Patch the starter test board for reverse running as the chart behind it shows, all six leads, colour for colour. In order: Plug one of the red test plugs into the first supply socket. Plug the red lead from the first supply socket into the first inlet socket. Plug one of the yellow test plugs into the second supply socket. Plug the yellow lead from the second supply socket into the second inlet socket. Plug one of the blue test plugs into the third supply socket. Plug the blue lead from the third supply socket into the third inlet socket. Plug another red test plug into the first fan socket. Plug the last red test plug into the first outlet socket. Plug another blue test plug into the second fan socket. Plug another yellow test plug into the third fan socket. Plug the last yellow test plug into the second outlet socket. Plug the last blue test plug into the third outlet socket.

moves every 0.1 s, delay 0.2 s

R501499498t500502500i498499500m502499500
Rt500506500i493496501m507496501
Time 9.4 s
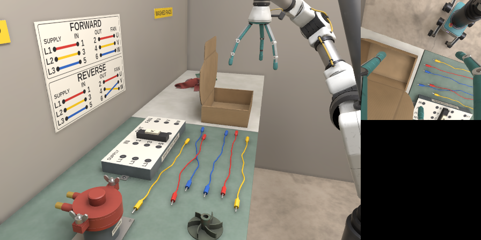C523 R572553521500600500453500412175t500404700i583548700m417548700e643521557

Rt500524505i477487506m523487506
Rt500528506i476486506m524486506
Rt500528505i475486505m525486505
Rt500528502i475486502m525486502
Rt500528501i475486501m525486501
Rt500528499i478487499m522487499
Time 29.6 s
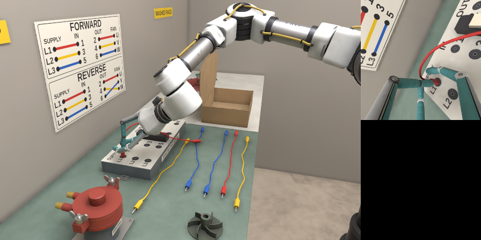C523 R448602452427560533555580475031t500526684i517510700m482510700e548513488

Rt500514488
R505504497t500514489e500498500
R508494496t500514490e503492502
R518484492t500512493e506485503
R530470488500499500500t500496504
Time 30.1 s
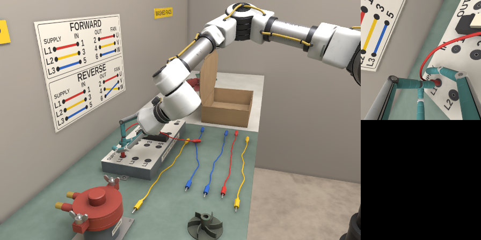C523 R448602452428560533555580475035t500531677i517510700m482510700e548513488

R545471490501496494500t500490508
R550478502502491486500t500490507
R548487517503485477500t500494504e541475533
R543494527503481472500t500497502e545479535
R539497532503480469500
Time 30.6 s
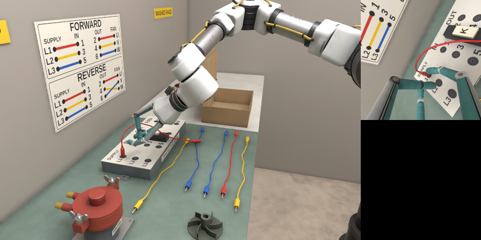C523 R464595451433569529567572481033t500529680i517510700m482510700e557503495

R536499533502479469500
R535501533502479468500
R535504534502478468500
R536507535503478468500
R537511536503478468500
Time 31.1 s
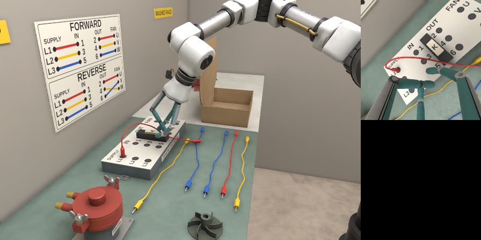C523 R480596462459590517591541504033t500528681i517510700m482510700e571499505

R539516536503478468500
R540520537503478468500
R541522538503479468500
R541523537503479469500
R537521533503482472500
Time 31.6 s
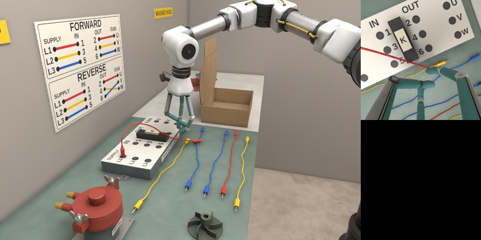C523 R500604479502599514593493536033t500528681i517510700m482510700e574506509

R531518526503485477500e489520498
R521512518502490484500
R512506509501494491500
hold
hold
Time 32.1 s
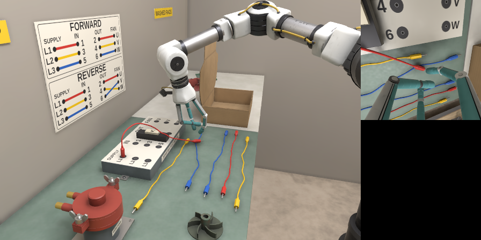C523 R513611490528594519578467552033t500528681i517510700m482510700e571511509

R501499499
hold
R500500499
R498506498501501500500
R496512497
R494519496501501500500
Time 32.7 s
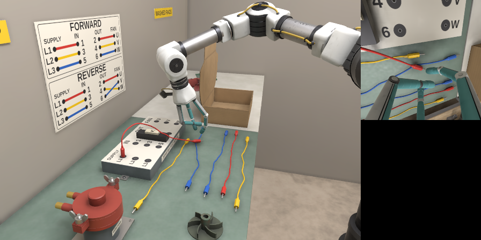C523 R514611490529594520577465553033t500528681i517510700m482510700e570512509

R495522496
R497522497
R499518498
R500511499
hold
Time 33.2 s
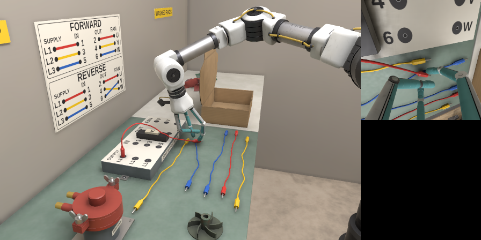C523 R512620489530593520577464552033t500528681i517510700m482510700e566517507

hold
R501499499500501500500
hold
hold
Ri488493498m512494498
hold
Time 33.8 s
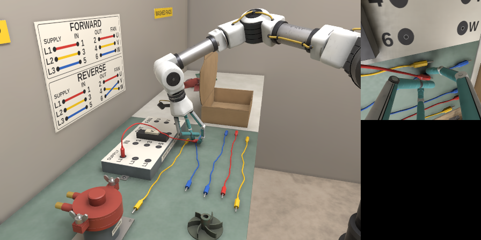C523 R512621490530593520578464552033t500528681i517510700m482510700e566517507

Ri488493497m512493497
Ri487493496m513494496
Ri487494496m514495496
Ri487496496m513497496
Ri487499496
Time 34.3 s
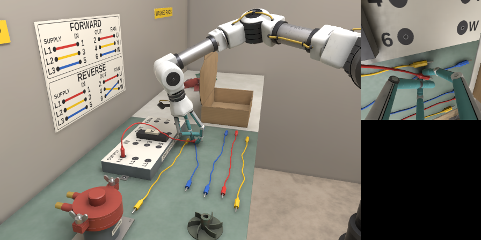C523 R512621489530593520578464552021t500528681i510503699m489504699e566517507

hold
hold
R501488499
R500476498500500501500
R495461496500504506500
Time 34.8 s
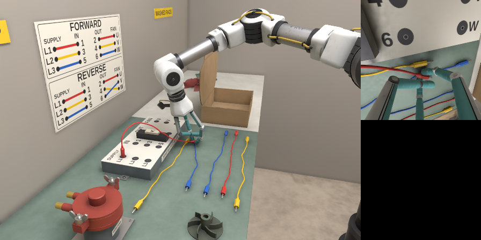C523 R512621489530593520578464552020t500528681i510502699m489503699e566517507

R490453494501508511500
R483455492501514519500
R478463490501518524500e524482511
R474470488500521528500e524485511
R472474486500522530500e523487510
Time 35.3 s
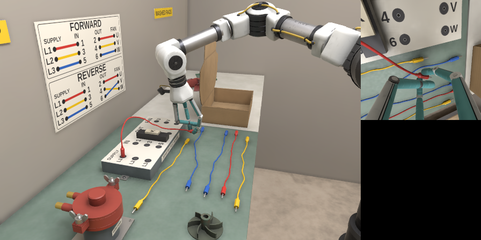C523 R507607488518597518587475543020t500528681i510502699m489503699e573509510

R471476485500523531500
R472478485500523531500
R471481485500523531500
R470484484500522531500
R470489482500522531500
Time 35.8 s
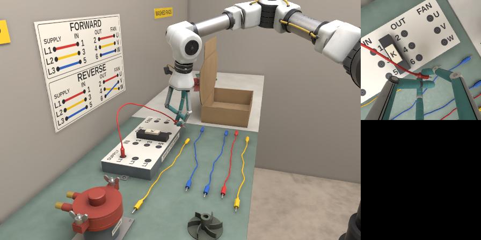C523 R494598484486597519598511516020t500528681i510502699m489503699e580505512

R469493480500522531500
R468498480500523531500
R467501479500523530500e468502481
R466504479500523531500e461506476
R465506478500522531500
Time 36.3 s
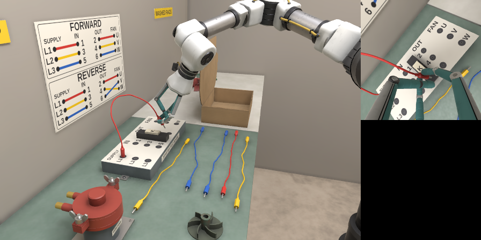C523 R479593478454583530585552487020t500528681i510502699m489503699e577503510

R466512481500520529500
R468516484500518525500
R476520491500512517500
R485521497
R493515501
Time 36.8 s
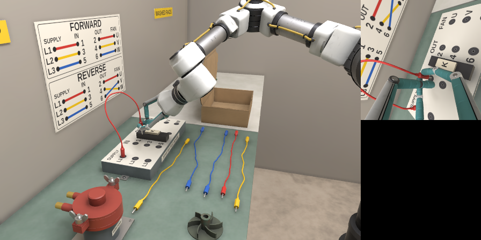C523 R464595472436560547550580467020t500528681i510502699m489503699e559508499

R498508501
R500502500500500501500
hold
hold
hold
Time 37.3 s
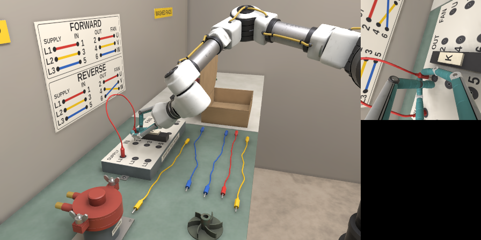C523 R460601472434555551542583464020t500528681i510502699m489503699e554514496

R501501499500500498500e499498498
R501503498501500496500
R500505498
R500507498
R501509499
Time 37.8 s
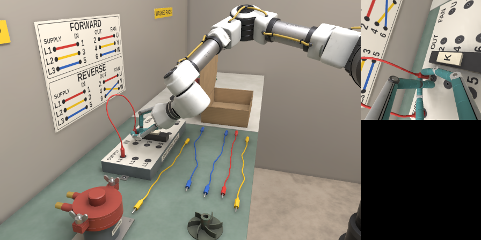C523 R460602472435556551543583464020t500528681i510502699m489503699e554514495

R501509498500501500500
R500508497500507500500
R499507496500514500500
R497508495500520500500
R498508495500521500500
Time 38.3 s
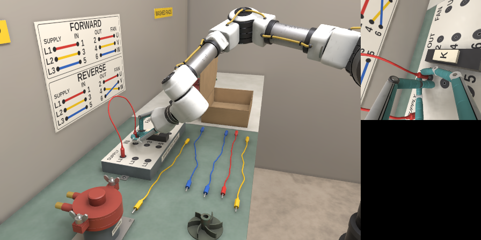C523 R460605472437557554543582463020t500528681i510501698m489501699e552516494

R498505496500516500500
hold
hold
hold
hold
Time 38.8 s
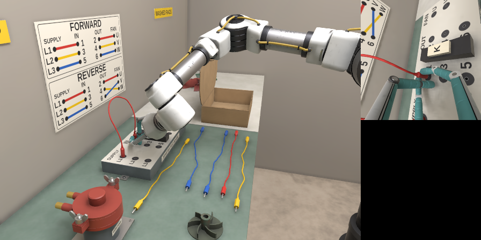C523 R460607472451557566534582454019t500528681i510499698m489500698e544521484

R501501499i510506500m491505500
Ri507504498m493504498
Ri507504498m493504498
Ri507505500m493506500
Ri503506502m498505502
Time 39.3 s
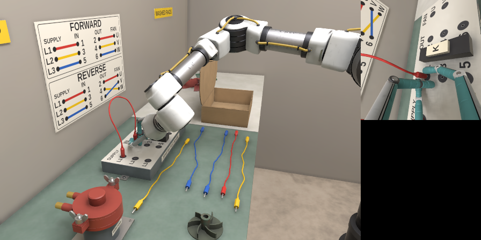C523 R460608472451557566534582454028t500528681i516503697m483503697e544522484

Ri500505503m500505503
Ri498503502m503502502
Ri498501501
hold
hold
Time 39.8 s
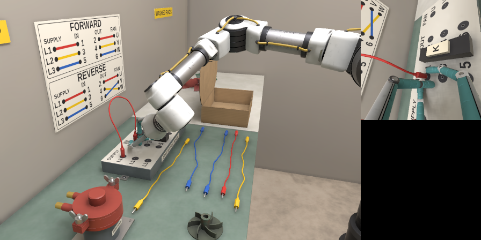C523 R460608472451557566534582454033t500528681i518509699m482509699e544521484

R499486501499501499500m500501500e502492502
R496474505e506484506
R491468511498500498500
R489473515
R490485513
R494497508499500499500
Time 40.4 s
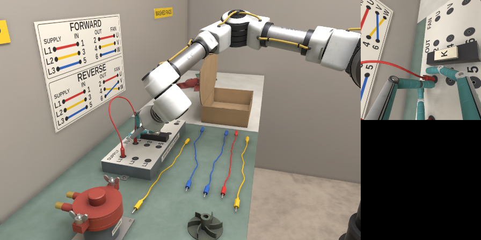C523 R458601474452559565535581453033t500528681i518510699m482510699e545518485

R498504503
R500506500
R500508500
R500509499
R501509499
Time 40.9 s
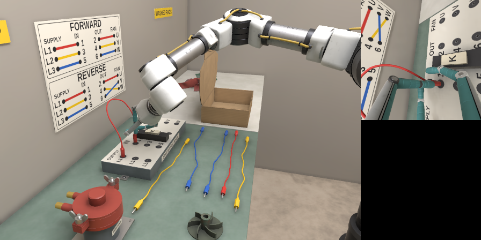C523 R456601477453560564536580452033t500528681i518510699m482510699e547517487

R502511498t500501501
R502513498
R502514498t500505500
Rt500507498
R501510499t500508497
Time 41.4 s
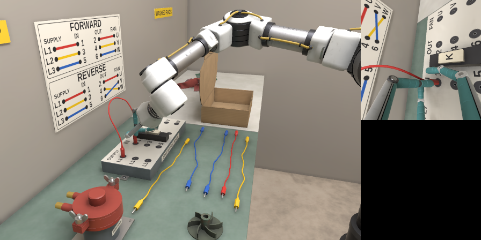C523 R457602476453560564536580451031t500525682i518510699m482510699e546518487

R500510500t500508497
hold
hold
R501500499
R504490495
R513481483
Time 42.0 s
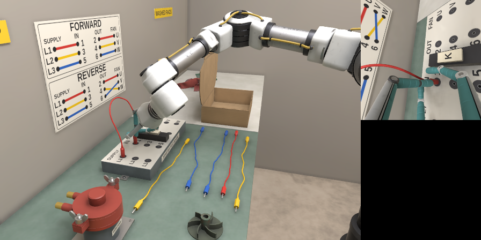C523 R457602476453560564536580451031t500525684i518510699m482510699e546518487

R523474467499501500500t500506497e499483494
R525473455491505499500e497485491
R521481451483510498500
R513489454475514496500
R507496458470516495500
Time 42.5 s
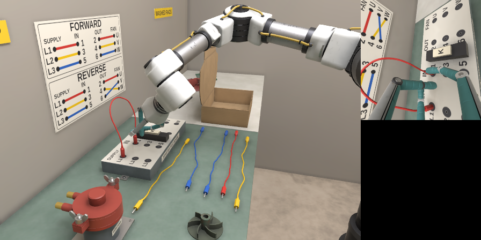C523 R463595466455564562535577446036t500533681i518510699m482510699e546514486

R504498461468517495500
R503500462467517495500
R503502462467517496500
R502504462467517496500
R503507462468517496500
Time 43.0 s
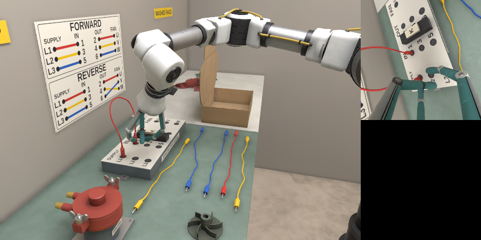C523 R466596447471588538522545413036t500533681i518510699m482510699e545517486

R503510461467517495500
R504514460467516495500
R504517459467517495500
R505521458467517496500
R505524456468517496500e512544511
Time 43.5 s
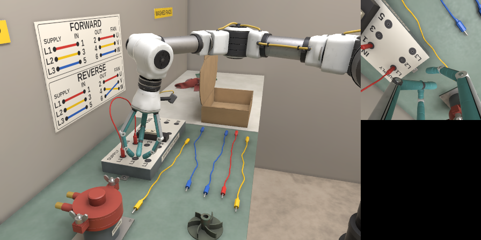C523 R468601429481598500501500400036t500533681i518510699m482510699e547528489

R505526457468516496500e514546510
R505526458469516496500
R505522464474513496500
R505517472480510497500
R503509483488506499500
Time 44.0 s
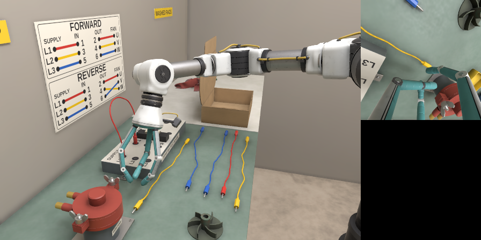C523 R470611407482589458475455415036t500533681i518510699m482510699e553549493

R502505491494503500500
hold
hold
hold
hold
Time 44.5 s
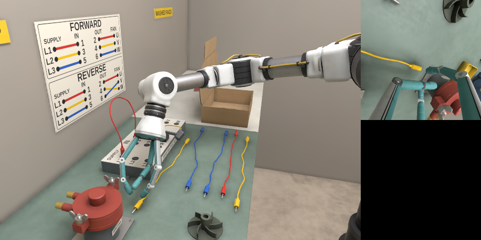C523 R470614403480584450470446421036t500533681i518510699m482510699e555555494

R502505501500501500500
R503511504500502500500
R504518505
R504520505500502500500
R503520502
R502517501
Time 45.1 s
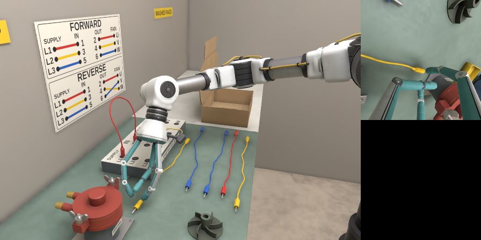C523 R471618404479584450468446422036t500533681i518510699m482510699e557557495

R501511499
hold
hold
hold
R501499499
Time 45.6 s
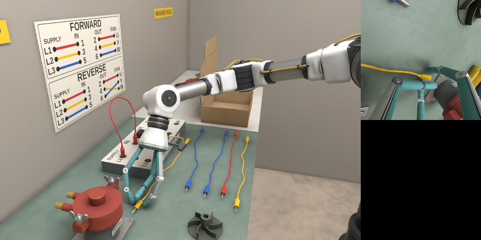C523 R471623405479584450468446422036t500533681i518510699m482510699e557559495

hold
Rt500496500i489494498m511494498
Rt500495500
Ri489494498m511494498
Ri489494498m511494498
Ri488495497m511494497
Rm511495497
hold
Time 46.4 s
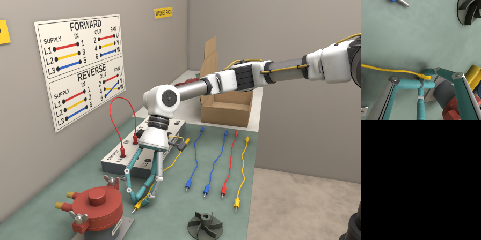C523 R471623405479584450468446423022t500528681i511505699m489505699e557559495

Rm511497497
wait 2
R501490499
R501479500501499500500
R499462502505497501500
R499453506511493502500
R497454510519488505500
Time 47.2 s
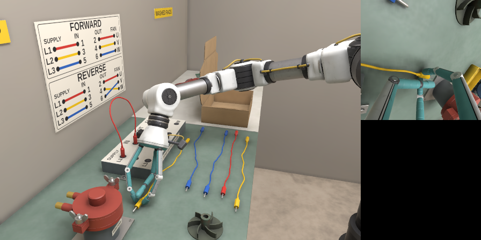C523 R471621405479584450468446422020t500528681i511503699m490503699e557558495

R496462513525484506500
R496469516529481507500
R496473517530480507500
R496474518531480507500
R496475518531480508500
